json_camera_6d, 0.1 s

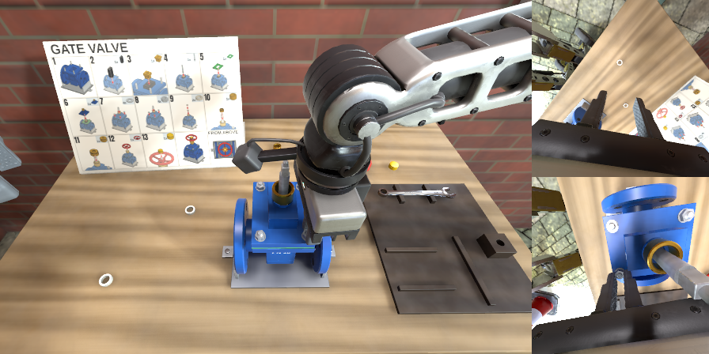R 65 75 357, 0 66 75, -10 -75 66, 12. L -284 -3 274, 0 66 75, -50 -65 57, 43. Base. Head 0 49. Camera 477, 0 -66 -75
{"right": {"position": [0.065, 0.075, 0.357], "rotation": [-0.995, 0.078, -0.067, -0.103, -0.746, 0.658], "gripper": 0.012}, "left": {"position": [-0.284, -0.003, 0.274], "rotation": [-0.868, 0.374, -0.328, -0.497, -0.652, 0.572], "gripper": 0.043}, "base": [0.000, 0.000, 0.000], "head": [0.000, 0.849]}

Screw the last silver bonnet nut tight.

{"right": {"position": [0.065, 0.076, 0.356], "rotation": [-0.961, -0.208, 0.184, 0.277, -0.720, 0.636], "gripper": 0.007}, "left": {"position": [-0.284, -0.003, 0.273], "rotation": [-0.868, 0.374, -0.328, -0.497, -0.652, 0.572], "gripper": 0.043}, "base": [0.000, 0.000, 0.000], "head": [0.000, 0.849]}
